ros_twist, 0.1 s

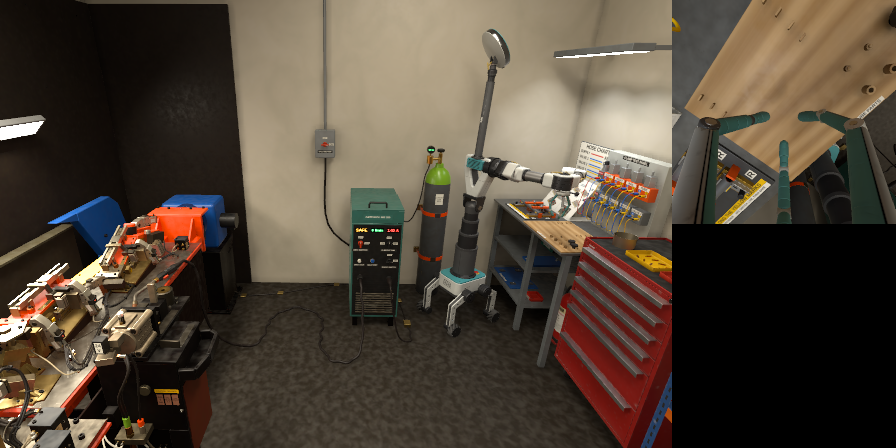R 353 -424 952, 0 0 -100, -96 30 0, 50, tips 0 -31 200, 27 16 199, -27 16 200. Base. Camera -2081 -1892 1830, 43 83 -36, 89 -46 0

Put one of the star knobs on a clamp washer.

twist: {linear: {x: -0.140, y: -0.189, z: 0.001}, angular: {x: 0.02, y: -0.01, z: 0.72}}
gripper: {position: 0.050}
thumb: {thumb_x: 0.000, thumb_y: 0.000, thumb_z: 0.000}
index: {index_x: 0.000, index_y: 0.000, index_z: 0.000}
middle: {middle_x: 0.000, middle_y: 0.000, middle_z: 0.000}
cmd_vel: {linear: {x: 0.000, y: 0.000}, angular: {z: 0.00}}
